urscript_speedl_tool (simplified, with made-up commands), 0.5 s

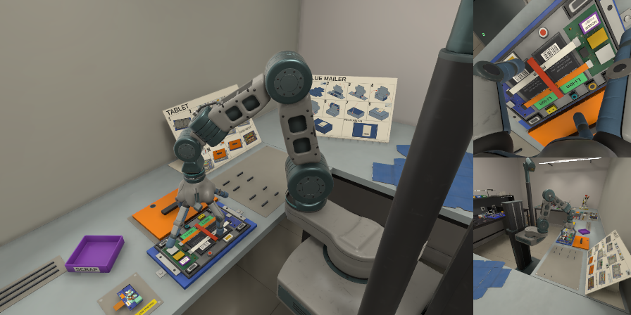R -133 596 628, 0 100 0, -82 0 57, 122, tips 0 -70 157, 124 0 138, 0 71 158, -124 0 138. Base. Camera 1473, -2 52 86, 100 4 0

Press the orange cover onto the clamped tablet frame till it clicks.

speedl(in_tool([-0.052, 0.178, -0.003, 0.01, -0.01, -1.34]), a=5)
rq_move(60)
set_thumb([0.000, 0.000, 0.000])
set_index([0.000, 0.000, 0.000])
set_middle([0.000, 0.000, 0.000])
set_ring([0.000, 0.000, 0.000])
set_base([0.000, 0.000, 0.000])
